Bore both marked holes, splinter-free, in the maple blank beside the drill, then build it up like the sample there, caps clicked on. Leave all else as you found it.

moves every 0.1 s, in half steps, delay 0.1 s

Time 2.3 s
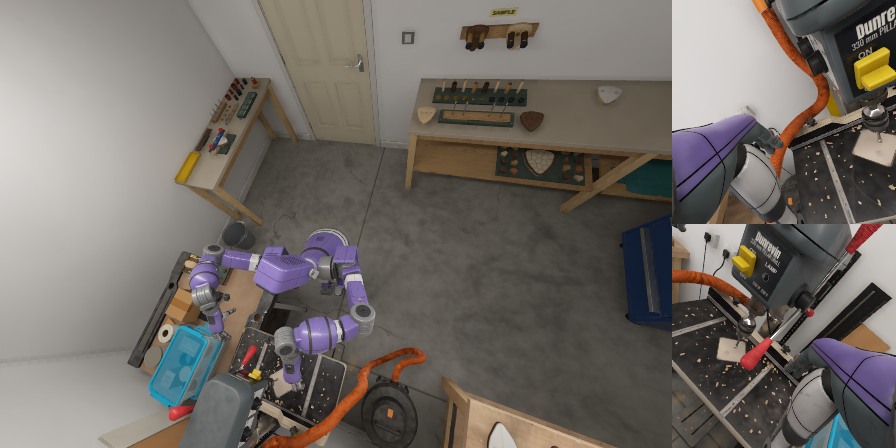C564 R320760256500600500494500400096t515488623i521606624m504606625r487607622e287751334 L405755216500600500506500600096t515512623i521394624m504394625r487393622e471742259

hold
B496501506
B484503519
B469505537
B455507554
B448508563
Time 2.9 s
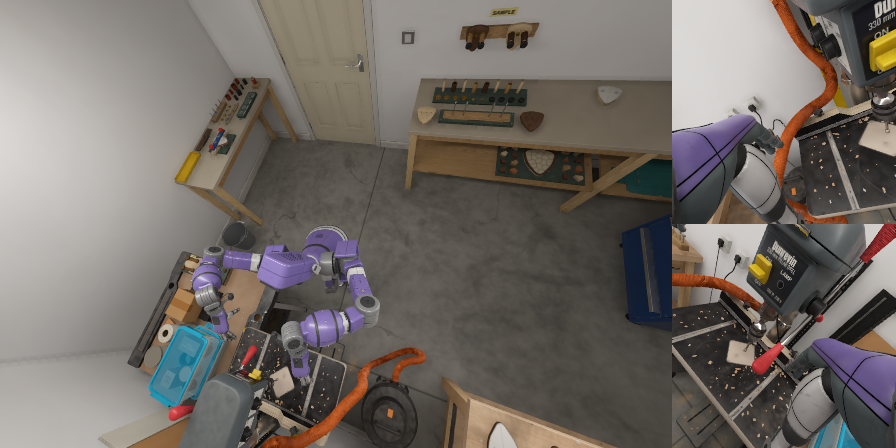C564 R328761257500600501502501400096t515488623i521606624m504606625r487607622e289751334 L415756224500600501498499600096t515512623i521394624m504394625r487393622e477742268

B448508563
B453507557
B463506546
B478504528
B492502511
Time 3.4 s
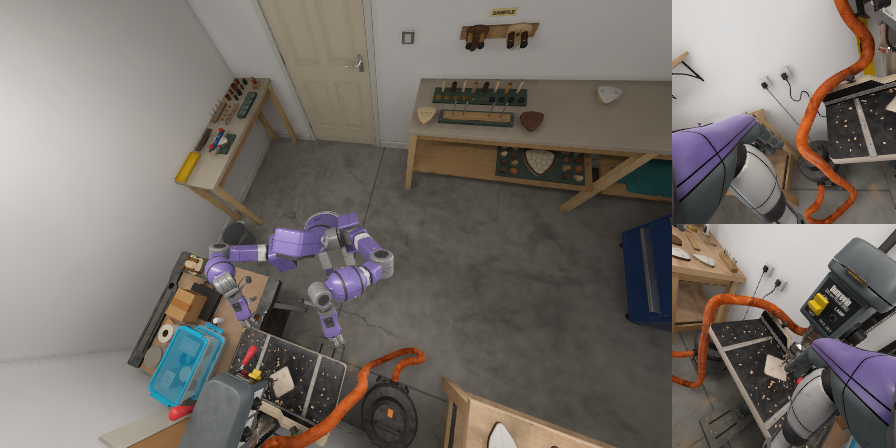C564 R350760269500600500521500402096t515488623i521606624m504606625r487607622e296751335 L442755254500600500478500598096t515512623i521394624m504394625r487393622e494742310

B501501505
B504502509
B504504518
B503506526
B504508534
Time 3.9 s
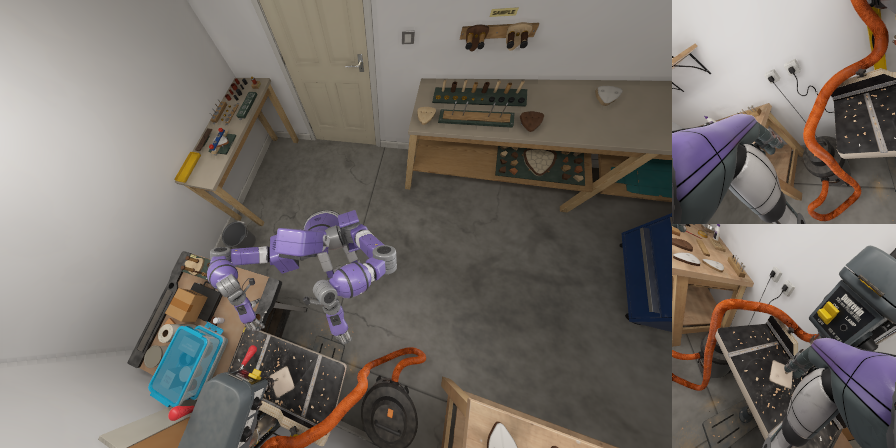C564 R356761266500600500526500403096t515488623i521606624m504606625r487607622e299751331 L448755255500600500474500597096t515512623i521394624m504394625r487393622e497742316

B504509541
B505510546
B506512552
B507513557
B508514562
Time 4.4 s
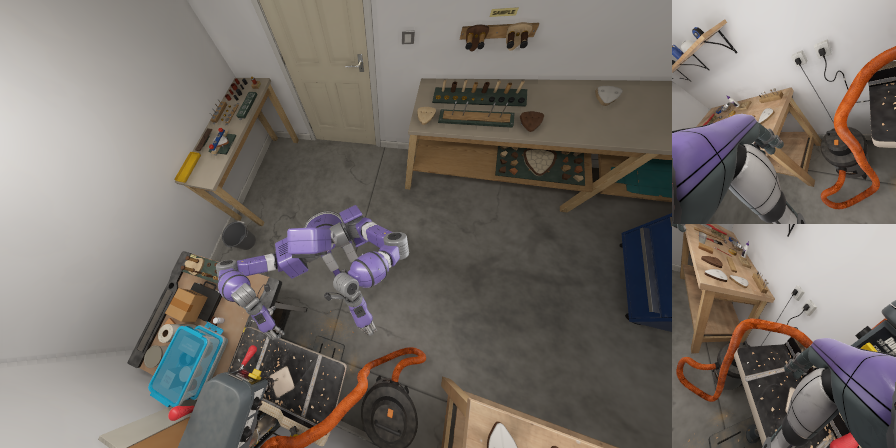C564 R380760258500600500541500409096t515488623i521606624m504606625r487607622e312751314 L473755262500600500459500591096t515512623i521394624m504394625r487393622e510742329

B509516568
B509517571
B509518575
B509518578
B510519584
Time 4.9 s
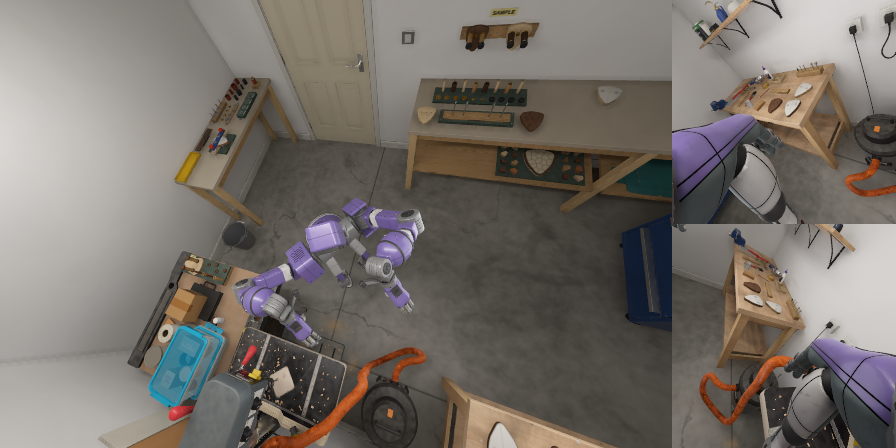C564 R419760252500600500563500422096t515488623i521606624m504606625r487607622e338751290 L508755280500600500437500577096t515512623i521394624m504394625r487393622e527742353

B510519584
B510520586
B510521588
B510521588
B510520587
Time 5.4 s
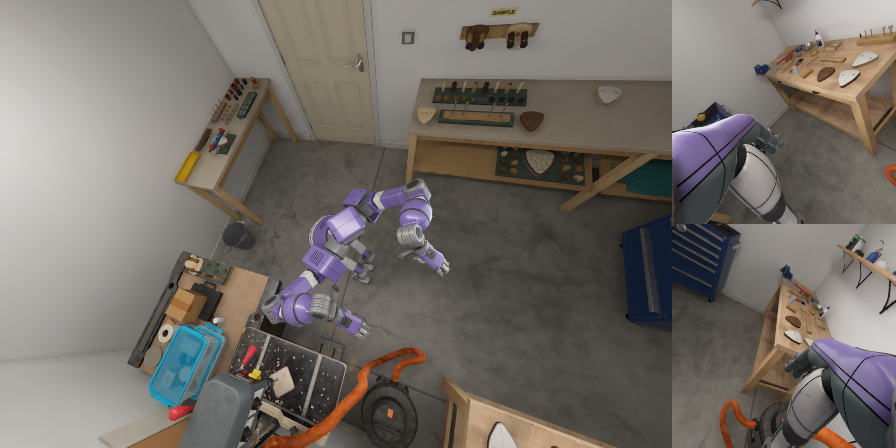C564 R472760261500600500586500448096t515488623i521606624m504606625r487607622e387751268 L546755318500600500414500551096t515512623i521394624m504394625r487393622e539742396

B510520587
B510520586
B510520584
B510519582
B510518578
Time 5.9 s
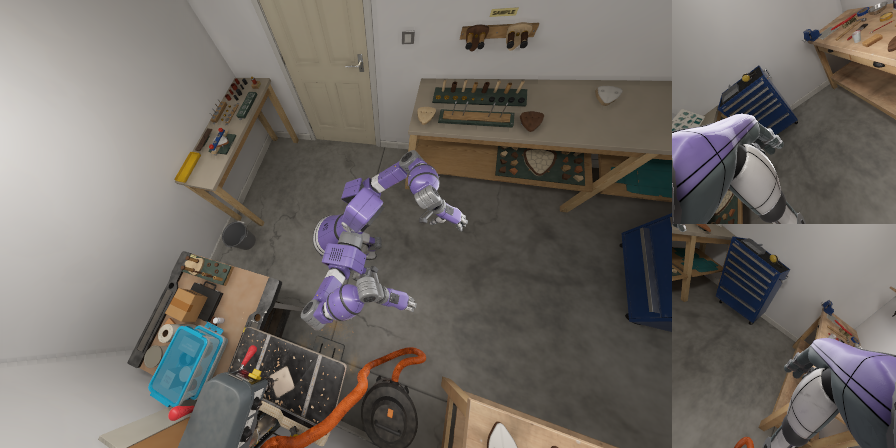C564 R514760284500600500597500477096t515488623i521606624m504606625r487607622e431751264 L567755360500600500403500523096t515512623i521394624m504394625r487393622e536742433

B509517576
B508516570
B508515567
B508514561
B507513556
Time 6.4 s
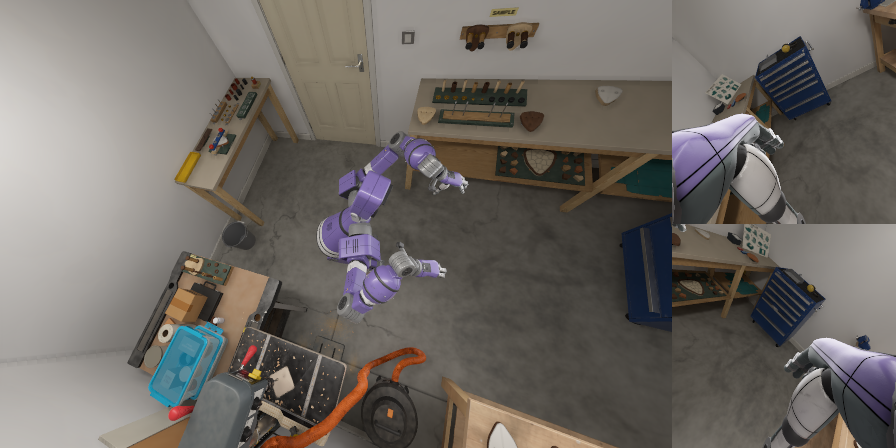C564 R540760309500600500600500501096t515488623i521606624m504606625r487607622e460751270 L574755396500600500400500499096t515512623i521394624m504394625r487393622e528742457

B506512551
B506510545
B505509538
B504507532
B503505524
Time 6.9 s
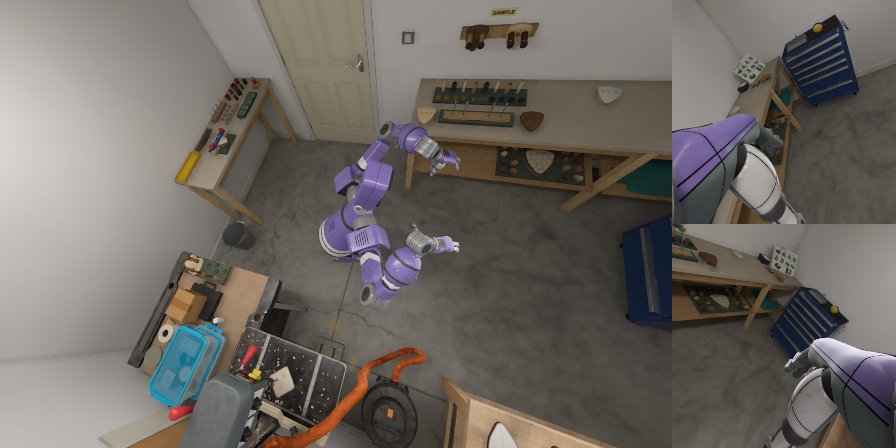C564 R554760330500600500599500517096t515488623i521606624m504606625r487607622e484751279 L574755422500600500402500483096t515512623i521394624m504394625r487393622e517742475

B503504518
B502503510
hold
hold
hold
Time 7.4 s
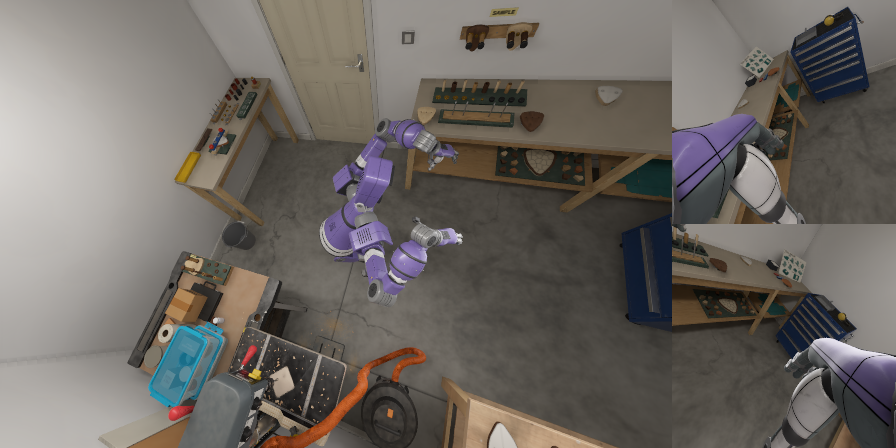C564 R558760337500600500598500522096t515488623i521606624m504606625r487607622e491751283 L573755429500600500402500478096t515512623i521394624m504394625r487393622e514742481

hold
hold
hold
B501500500
B505499500
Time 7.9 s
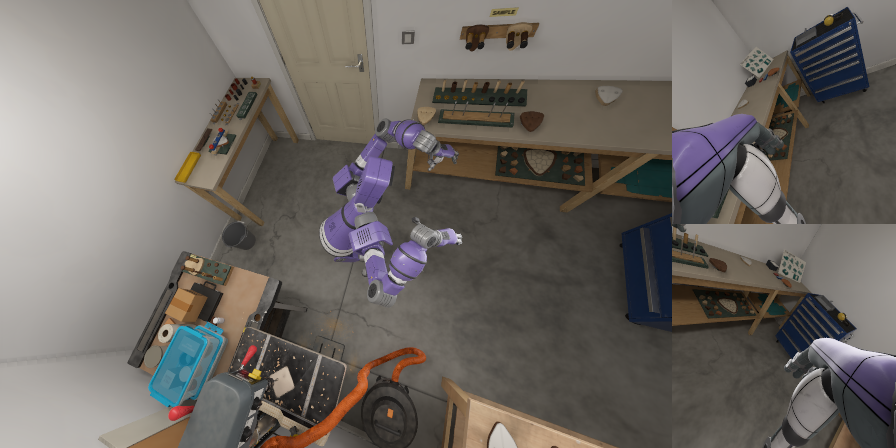C564 R558760336500600500598500522096t515488623i521606624m504606625r487607622e491751283 L573755428500600500402500478096t515512623i521394624m504394625r487393622e514742480

B509498500
B514498501
B519498501
B523497501
B527496501
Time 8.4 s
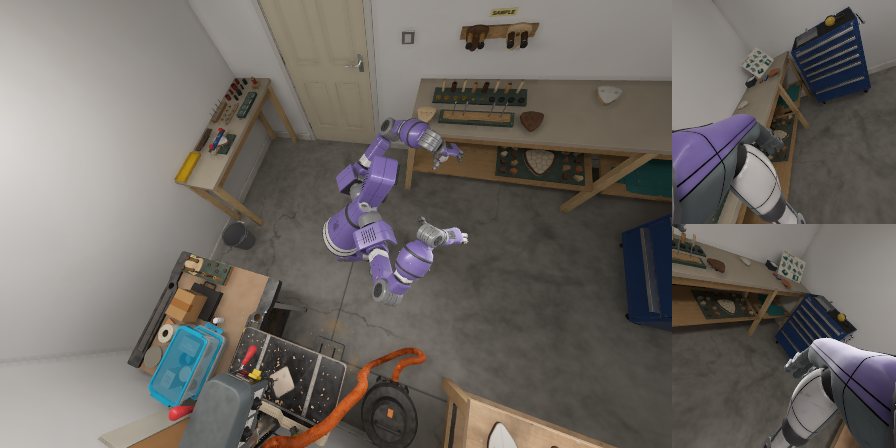C564 R566760337500600500598500522096t515488623i521606624m504606625r487607622e500751284 L581755429500600500402500478096t515512623i521394624m504394625r487393622e522742481

B531495501
B536494502
B540494502
B545493502
B547493502
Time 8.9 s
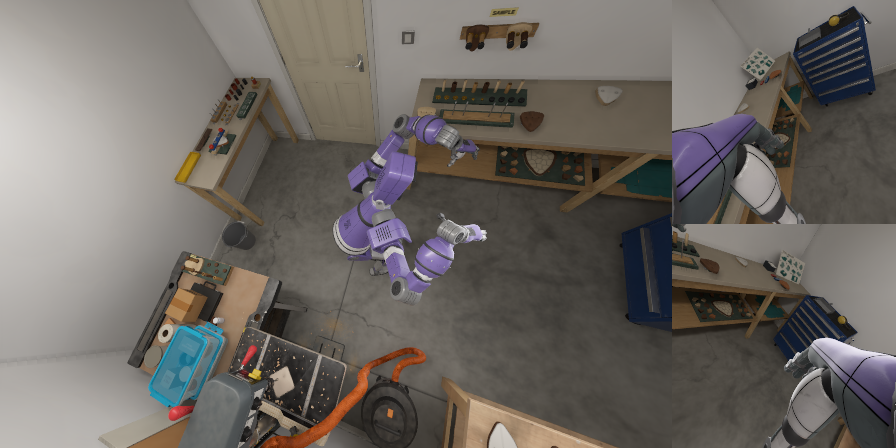C564 R583760339500600500597500522096t515488623i521606624m504606625r487607622e515751285 L597755431500600500403500478096t515512623i521394624m504394625r487393622e536742482

B550493502
B555492502
B558491502
B560491503
B563491503
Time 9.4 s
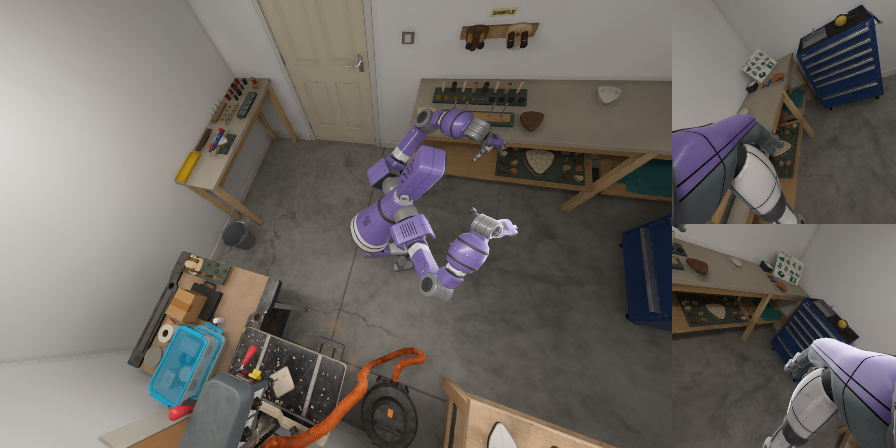C564 R612760342500600500597500523096t515488623i521606624m504606625r487607622e543751287 L626755434500600500403500477096t515512623i521394624m504394625r487393622e563742485

B565490503
B568490503
B570490503
B573489503
B573489503
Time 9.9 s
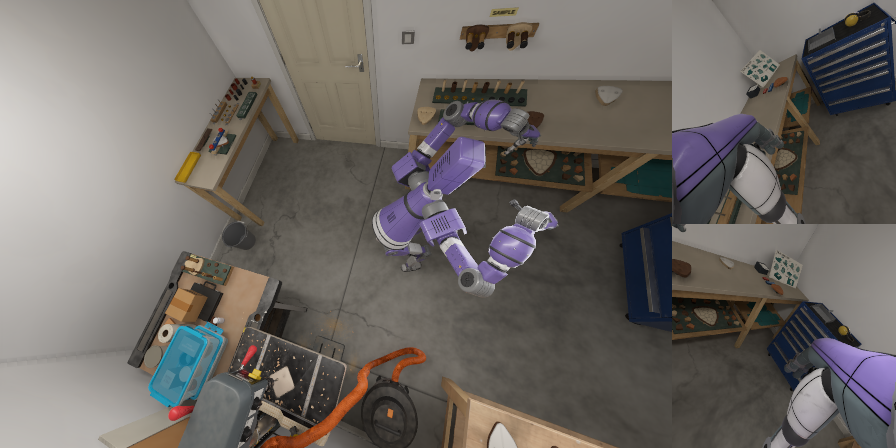C564 R653761347500600500597500524096t515488623i521606624m504606625r487607622e587751291 L665755439500600500403500476096t515512623i521394624m504394625r487393622e604742490

B576488503
B575489503
B576489503
B577489503
B576488503
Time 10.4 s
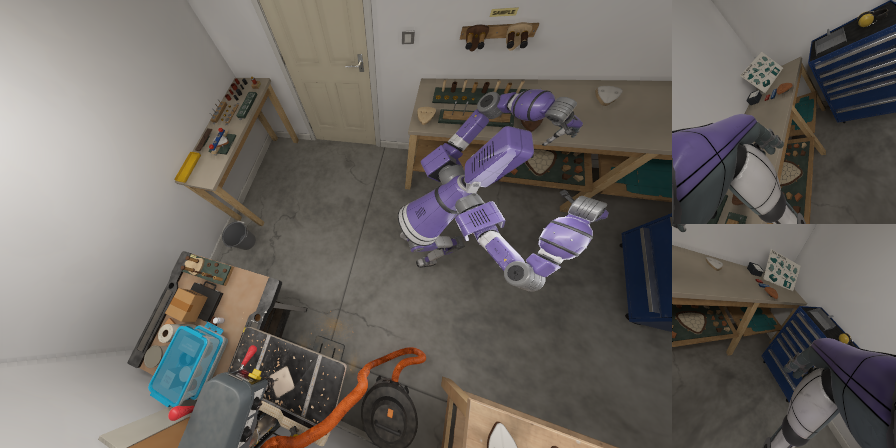C564 R689760351500600500597500525096t515488623i521606624m504606625r487607622e621751295 L701755444500600500403500475096t515512623i521394624m504394625r487393622e636742493

B577488503
B578488504
B578489504
B576489503
B575489503
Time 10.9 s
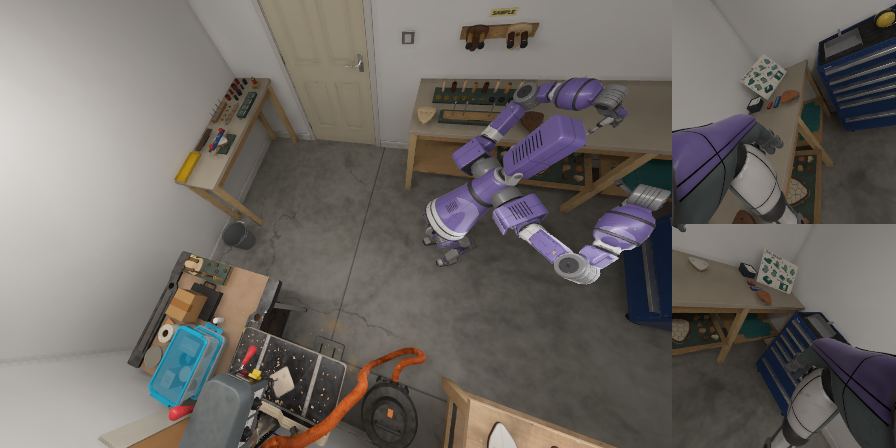C564 R731761357500600500596500526096t515488623i521606624m504606625r487607622e663751300 L741755450500600500404500473096t515512623i521394624m504394625r487393622e675742498

B574489503
B571489503
B569490503
B567490503
B565490503
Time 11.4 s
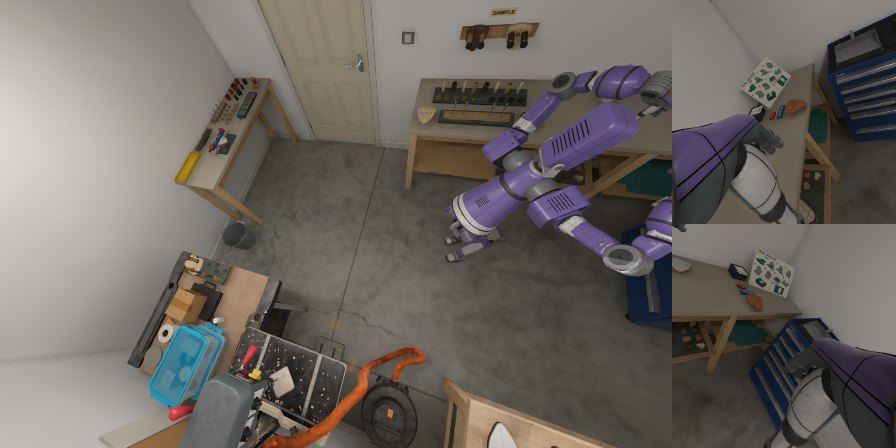C564 R769761363500600500596500527096t515488623i521606624m504606625r487607622e703751305 L779755456500600500404500472096t515512623i521394624m504394625r487393622e713742504

B563490503
B560491502
B557492502
B554492502
B549493502
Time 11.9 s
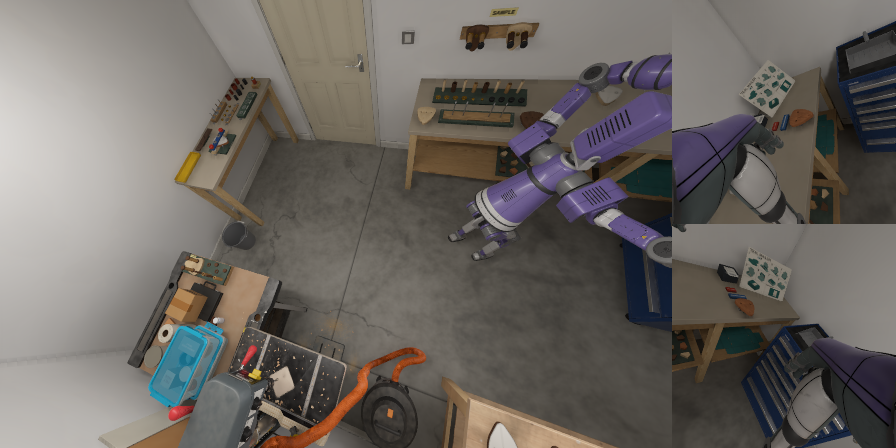C564 R805761369500600500596500528096t515488623i521606624m504606625r487607622e742751311 L813755461500600500404500471096t515512623i521394624m504394625r487393622e750742509

B547493502
B543494502
B538494502
B534495502
B530495501
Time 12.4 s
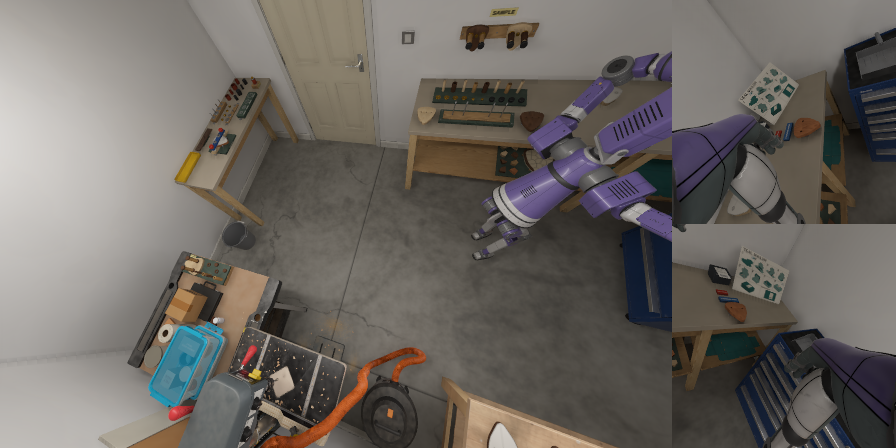C564 R825761372500600500596500529096t515488623i521606624m504606625r487607622e761751313 L833755465500600500404500471096t515512623i521394624m504394625r487393622e768742512

B527496501
B522497501
B517498501
B512498500
B508498500
